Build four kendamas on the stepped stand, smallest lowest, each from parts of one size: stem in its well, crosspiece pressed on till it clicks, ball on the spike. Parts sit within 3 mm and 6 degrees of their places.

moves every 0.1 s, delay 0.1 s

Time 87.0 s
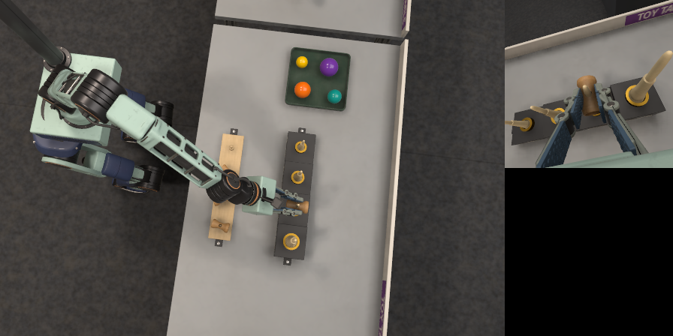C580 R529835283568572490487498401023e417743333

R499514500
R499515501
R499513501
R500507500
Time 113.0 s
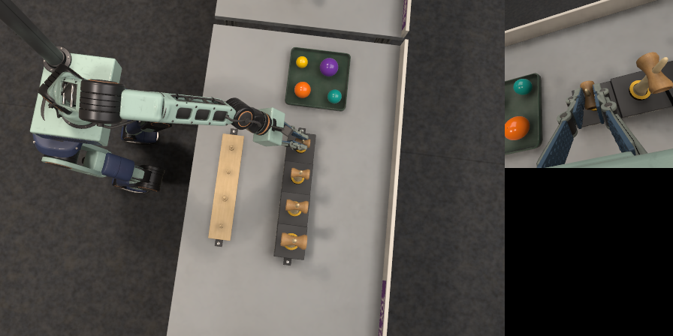C580 R535848333565575491487499401018e418745331

hold
hold
hold
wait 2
R493497500500500500517
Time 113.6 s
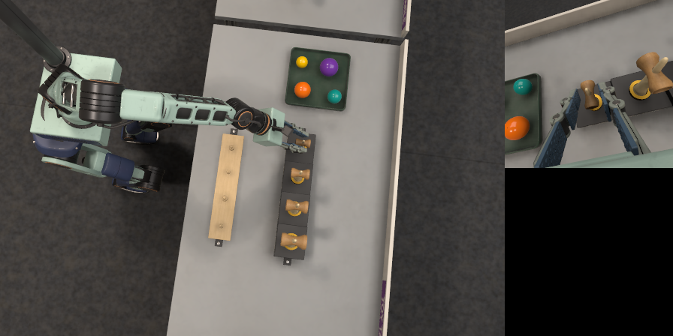C580 R535848333565575491487499401035e418745331

R484494502
R473490507500499500500
R468489514500498500500
R476492529500495499500
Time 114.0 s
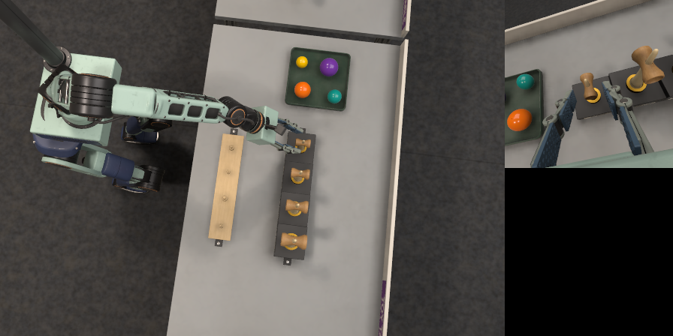C580 R527844335565575492488499401052e410738336

R489499543501492499500
R501504550501490499500e505498516
R508506548500490499500e512503511
R511508549500490499500
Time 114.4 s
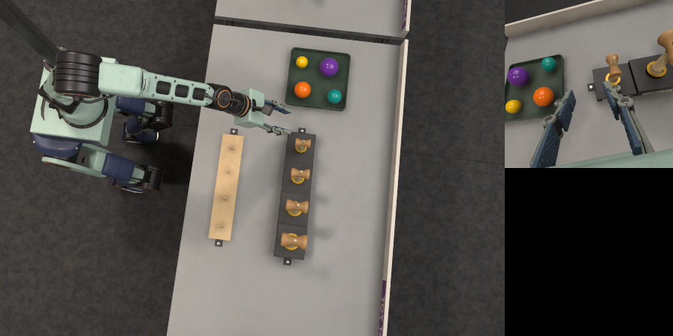C580 R523844353568574500500500400052e411736344

R512507550501489498500
R512506548501489498500
R512505547501490498500
R512506550501490498500
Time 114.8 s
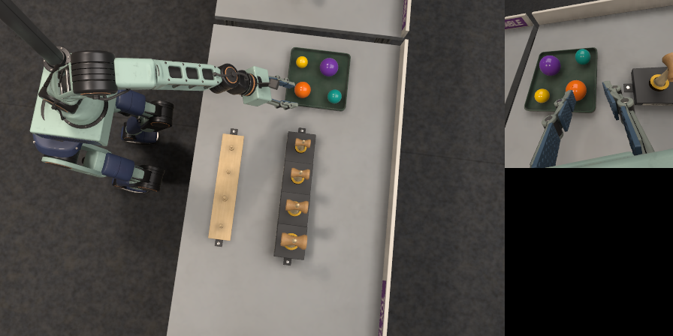C580 R529846374569572511516500401052e419741345

R511508549501490498500
R508509546501489498500
R506511541501490498500
R504510531501493498500
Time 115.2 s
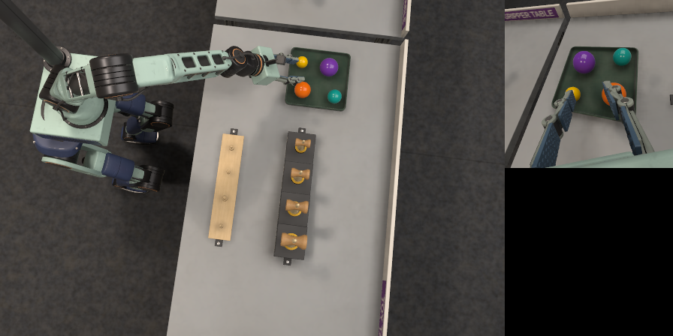C580 R533851397568570524533501405052e428748345

R502508520500495498500
R500504509
hold
hold
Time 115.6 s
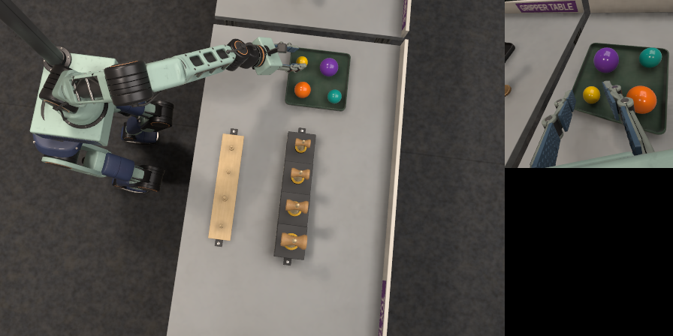C580 R534853402568569526537500407052e431751343

R500500500
R501502500
R503508501
R506515502
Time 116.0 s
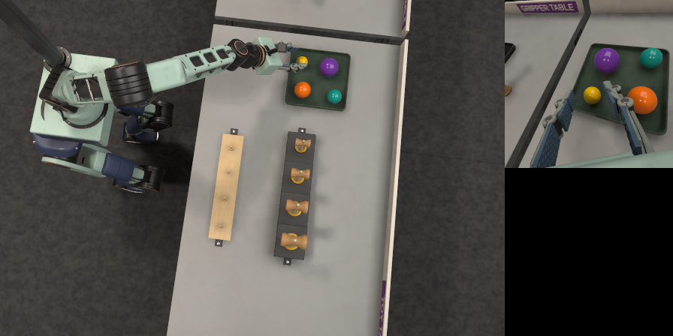C580 R534854402568569527537500407052e432752343

R509522503
R509525504
R508522504
R506516503
